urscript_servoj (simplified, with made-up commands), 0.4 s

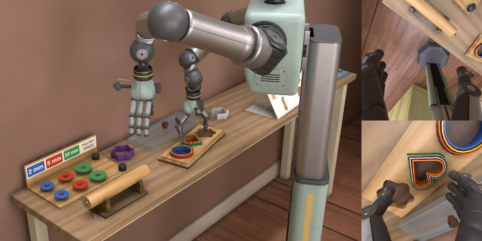R joints 53 60 -89 115 -68 -29 110, 362 -283 889, 0 0 -100, 87 49 0, 98, tips 0 -60 145, 23 55 147, 0 56 147, -23 53 146. L joints 125 46 -122 127 -71 15 -103, 430 225 1163, 0 0 -100, 0 -100 0, 126, tips 0 76 145, 23 -74 147, 0 -74 147, -23 -74 147. Torso joints 903. Base. Camera 29 1677 1879, 17 -89 -43, -98 -19 0
right: servoj([0.9326, 1.0431, -1.5484, 2.0028, -1.1836, -0.5048, 1.9181])
right: rq_move(57)
right: set_thumb([0.000, -0.060, 0.145])
right: set_index([0.023, 0.055, 0.147])
right: set_middle([0.000, 0.056, 0.147])
right: set_ring([-0.023, 0.053, 0.146])
left: servoj([2.1785, 0.8011, -2.1380, 2.2178, -1.2365, 0.2626, -1.7988])
left: rq_move(0)
left: set_thumb([0.000, 0.076, 0.145])
left: set_index([0.023, -0.074, 0.147])
left: set_middle([0.000, -0.074, 0.147])
left: set_ring([-0.023, -0.074, 0.147])
set_torso([0.903])
set_base([0.000, 0.000, 0.0000])

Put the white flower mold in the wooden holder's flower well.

right: servoj([0.9195, 1.2112, -1.5575, 2.0194, -1.0938, -0.4494, 1.4639])
right: rq_move(50)
right: set_index([0.023, 0.058, 0.147])
right: set_middle([0.000, 0.059, 0.147])
right: set_ring([-0.023, 0.058, 0.146])
left: servoj([2.1779, 0.8008, -2.1385, 2.2158, -1.2363, 0.2625, -1.8002])
set_base([0.000, 0.000, 0.0002])
